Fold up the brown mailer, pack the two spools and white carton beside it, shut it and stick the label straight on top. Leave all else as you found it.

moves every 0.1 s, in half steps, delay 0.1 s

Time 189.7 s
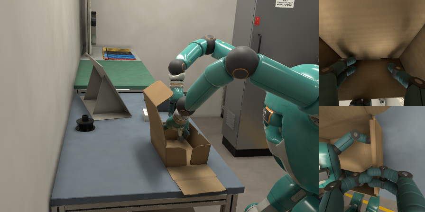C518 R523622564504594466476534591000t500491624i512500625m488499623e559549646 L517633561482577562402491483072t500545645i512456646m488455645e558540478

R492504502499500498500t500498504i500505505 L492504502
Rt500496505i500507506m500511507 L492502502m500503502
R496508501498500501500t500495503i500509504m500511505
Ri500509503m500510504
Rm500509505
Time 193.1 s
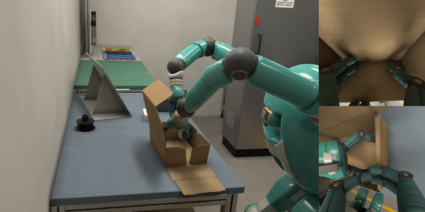C518 R524620563508589455476545586000t500494628i512503630m488503629e561551650 L517633560483576562402492482072t500545645i512456646m488456646e558541477

R500516500 L501510497503500503500
R500516500 L500506500506502504500
R499516498 L499502504508502506500i500497501
R499518498 L499500509510500505500m500501500
L495498512512500505500
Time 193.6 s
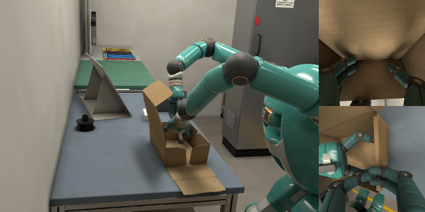C518 R524620564508588454477547585000t500494628i512502629m488502628e562553651 L517633560481572566402491482072t500545645i512457646m488456647e558543473

L496496514512500505500
L494494513509498503500i500499500
L494494514508498504500m500501500
L494494514i500501500m500501500
L495494512
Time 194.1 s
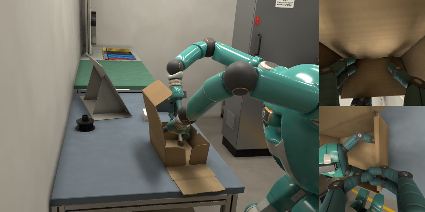C518 R524620564508588454477547585000t500494628i512502629m488502627e562553651 L517633561479567572402490481072t500545645i512455647m488456646e557549468

L495496512
L495502512i500501499
L497506509
L498512507502500499500t500499500
Rt500501500 L497516505502500499500
R503516497m500502502 L499518503
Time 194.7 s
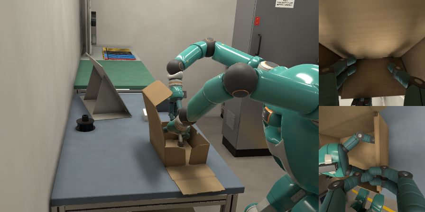C518 R524620564508588454477547585000t500494628i512502629m488502627e562553651 L517633561479566572402490481072t500545645i512456646m488456645e557550466

Rt500500501 L499520503i500500501
Rt500500501 Lm500501501
Rt500500501
Rt500501500
hold
R503510497t500501500 Li500499502
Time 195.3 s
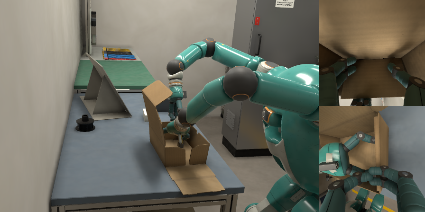C518 R524620564508588454476547585000t500494628i512502629m488502627e562553651 L517634561480565573402491481071t500545645i512457645m488456646e556552465

R503502497502500499500t500501500
R503494497509500501500t500501500 Lm500501502
R504488499516500503500t500501500e496472482 Lt500499499
R503486501525502505500t500500499 Lt500500499m500502501
R503490503533502504500t500500499 Lt500501500
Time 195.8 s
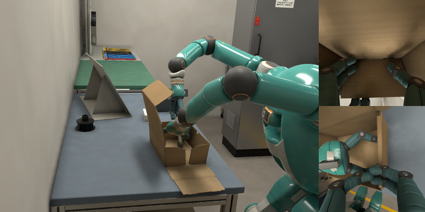C518 R525618564506592462476538589000t500494629i512503630m488504629e561550649 L517633561481565573402492481070t500544645i512457646m488456647e557552465

R504498505539502504500t500500499
R502500506542502506500t500501500
R499502504542500507500m500499500 Li500498501
R497506503541500510500e481468428
R496508501532500509500 Lm500501500
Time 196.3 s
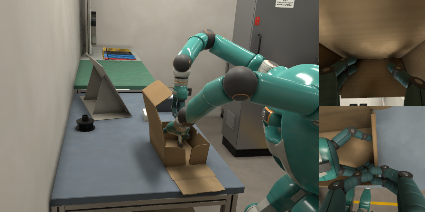C518 R526618565501600498475502597000t500494628i512503630m488504630e556541635 L517633561481565573402492482071t500545645i512457646m488456647e557552465

R498504501
hold
R499502503500500500500
Lm500502500
R498504501
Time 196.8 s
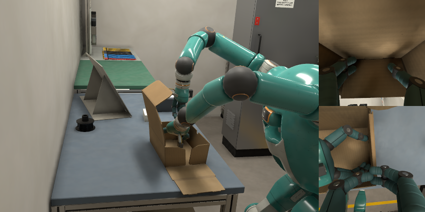C518 R526619566498600508475491597000t500494628i512503630m488504630e554538628 L517633561481565573402492482071t500545645i512457646m488456646e556552465

R498512501
R498518501
R498518501
R498516501
R498516501 Lm500502499
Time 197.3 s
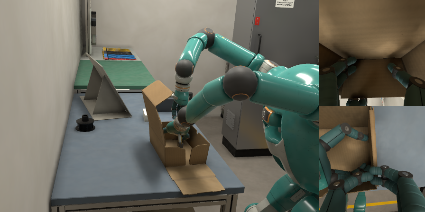C518 R526622565498600508475491597000t500494628i512503630m488503630e553539627 L517633561481565573402492482071t500545645i512457646m488456646e556552465

R498518501 Li500497500
R498522501 Li500497501
R499522503 Lm500501500
R499524503
R499524503 Lt500499500
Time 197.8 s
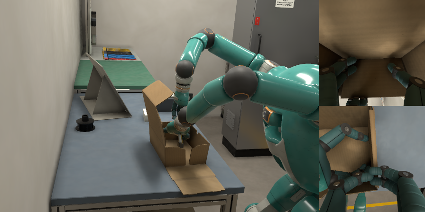C518 R526622565497600508476491597000t500494628i512502628m488503628e553540627 L517634561480565573402492481071t500545645i512457646m488457645e556552466

R499524503 Lm500501501
Li500496501
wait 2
Lm500500501
Li500496502
hold
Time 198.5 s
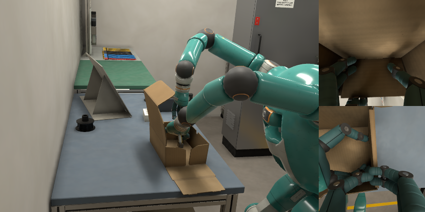C518 R526622565497600508476491597000t500494628i512502628m488503627e553540627 L517633561480565573402491481070t500544645i512457646m488457646e556552465

hold
R499526503
R499528503 Li500496501
R499530503
R499532503t500500501
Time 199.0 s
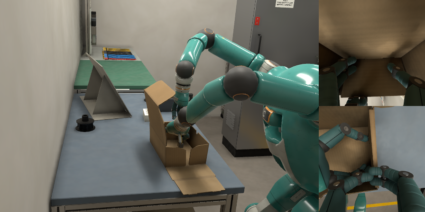C518 R526623565496600508476491597000t500494628i512502627m488503627e553540627 L517633561480565573402491481070t500544645i512457646m488457646e556552465

Li500495501
hold
R499530503
Ri500501503
R499524503
R499518503
R499510503 Li500495500
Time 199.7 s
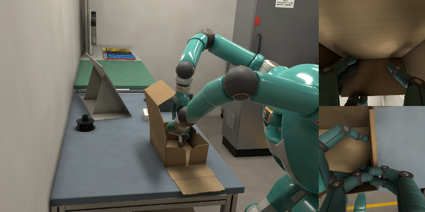C518 R526623565496600508476491597000t500494628i512502627m488503627e553540627 L517633561480565573402491481071t500544645i512457646m488456646e556552465

R499502503i500501502
R499494503 Lm500501500
R499488503
R498482501 Li500496501
R498482501
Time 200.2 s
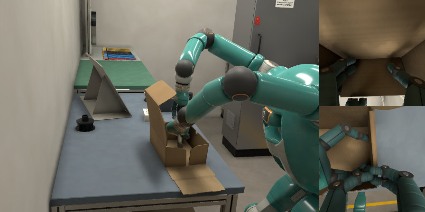C518 R526621566497600509475491597000t500494629i512503630m488503630e554540628 L516633561480565573402492481072t500544645i512456646m488455646e556552465

R498488501i500499500 Lm500502500
hold
Rt500501499
hold
Li500497501
Rt500501500 Lm500503500
R499496503t500499500i500501500m500501500 L501510491492498502500t500496500i500503500m500504500
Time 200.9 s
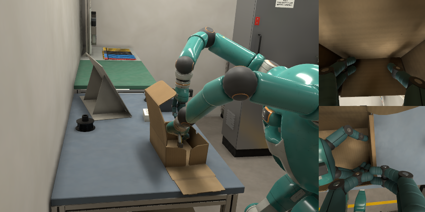C518 R526618566498600508475491597000t500494629i512503630m488503630e554538628 L517633561480565573402492481071t500544645i512456646m488455646e556552465

R497484509t500496501i500505501m500505501 L501496470481496500500t500488499i500510500m500511500
R496476514500506500500t500492501i500509501m500508501e511484509 L504480448470496497500t500478496i500518498m500517498
R497474516500516500500t500485501i500512500m500517501 L513464435464498493500t500472493i500523496m500521496
R497478509498530501500t500494500i500508500m500507500 L520454431463500491500t500485496i500512497m500511497
R496488501496540501500t500489500i500512500m500512500 L521446428465502490500t500517499i500490496m500489496
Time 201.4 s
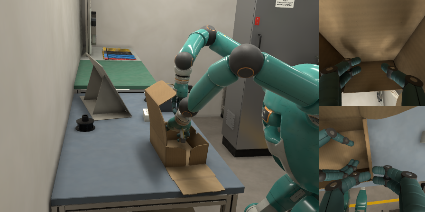C518 R525614568498600508481491598007t500487630i512510631m488511631e556536630 L518630551481578559402491481036t500525642i512471644m488471644e562534472

R496494493496544499500t500486501i500518500m500516500 L520440431465502488500t500519499i500485500m500485500e555422520
R494494489496546499500t500481505i500524510m500523510 L519436433462502487500t500511500i500492500m500492500e549440509
R494494489496548499500t500482511i500516510m500516510 L519434435460500487500t500508498i500495496m500496496e543452503
R497494490496548499500t500487510i500509508 L517430436460500487500t500501500i500499500m500499500e537462497
R497496490496548499500i500506505m500505505 L514446445469500489500t500503501i500497501m500497501e524480488
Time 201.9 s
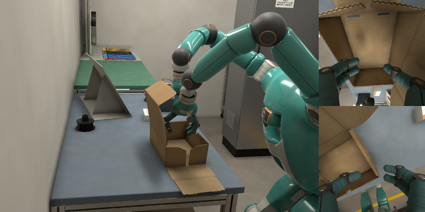C518 R524611567501600505522495597053t500465635i512535638m488536638e557535629 L524613532490595530401495484053t500535640i512465642m488465642e576515476

R494496489496546499500m500504503 L511476463486498494500t500508504i500490505m500490505e512496477
R494494489496546499500i500503502 L509498476499496498500t500516505i500486504m500483505e505502469
R497494490496546499500 L508502479504496499500t500519504i500484503m500482503e504504467
R497494490496546499500 L506502479504496499500i500487502m500487502e504506467
R497496490496546499500 L508502481504496499500t500508501e506506467
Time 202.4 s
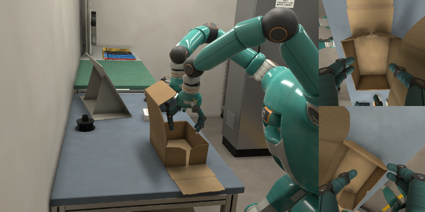C518 R523609564503600500563498578066t500458642i512541643m488541643e557533628 L527607522494598519402498482084t500551645i512451646m488448646e580512469

R496494489496548499500 L508502481504496501500m500498500e508506466
R497494490496548499500 L508502479504496501500e508508466
R495494491496546501500 L508502479504496501500e508508466
R495494491494546500500 L508502481e508508466
R498504469496536499500 L508502481504496499500e506510467
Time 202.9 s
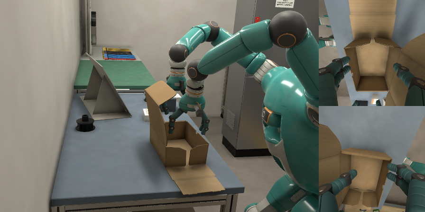C518 R522608561503600495590500543066t500458641i512541643m488541643e558531627 L529607516493597523402498478099t500559646i512443647m488443647e582514460

R503522432498518501500 L508502479504496499500e508510466
R507548416 L507502477504496501500e511510467
R505574429 L507504477504496501500e511512467
R502594453 L507502481504496501500e511514467
R501604470 L507500481504496501500e511514467
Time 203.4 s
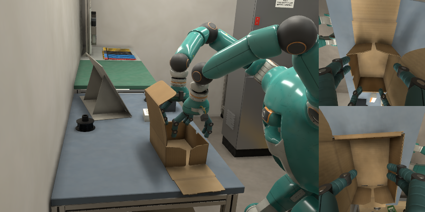C518 R523617545502600493596500527066t500458641i512541643m488541643e553533613 L531608510492596526403499475099t500559646i512443647m488443646e584517451

R499594484501498502500 L508502481504496499500e513514469
R500568494 L508502479504496499500e513514469
R500546500 L507524477t500507500i500493500m500493500e504528465
R499534503 L504562473t500508500i500491500m500491500e485550461
R501528502 L498584488500500500500e468562472
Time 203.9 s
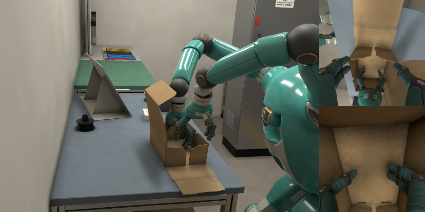C518 R523638541502600493596500528066t500458641i512541643m488541643e547543606 L533610505491595529404500472101t500560646i512442647m488442647e587522441

L489578518e455554498
L484558543m500499500e451542518
L481528552e459520530
R500520500 L480508557503498501500
Rt500499501i500501503 L480502563
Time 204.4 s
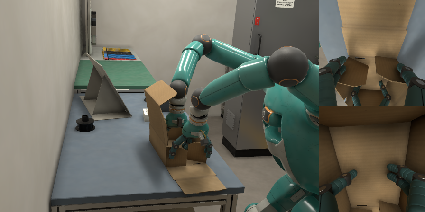C518 R523639541503600494596499528065t500459641i512541641m488541642e547544605 L531626509493595529404501473116t500567646i512434647m488433646e576535441

L479500566
L480500557t500503499m500496499
L486498540
Rt500498501 L492498521t500504499m500494499
Ri500501504 L502496493t500498500i500503500m500500499
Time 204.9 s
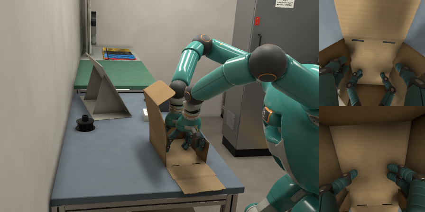C518 R523639541503600494596499528065t500459641i512541641m488541642e547544605 L527627523492595529404500472109t500563646i512436647m488439648e569535453

L512490458t500485502i500512502m500510501
L520484433t500471501i500522502m500520501
Rt500498500 L520480424t500468499i500525502m500523501e549502430
Rt500498500 L521480426t500476497i500520500m500519499e552512427
L521480426t500484496i500516498m500515498
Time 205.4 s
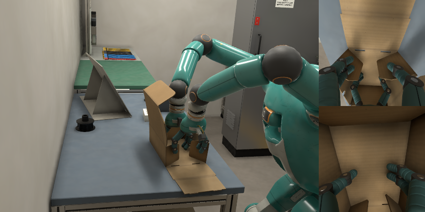C518 R523639541503600495596499528065t500458642i512540642m488541643e547544605 L530624511491595530404500471068t500539648i512454649m488455649e576534441

Rt500498500 L517484436497514503500t500493497i500510497m500510497
L512490452494538508500t500522500i500499488m500499488
Rt500498500i500503504 L507494462492552513500t500516496i500500483m500500483
L507496464490556514500t500508492i500500486m500499486
L508496466488558514500t500493485i500498493m500498493
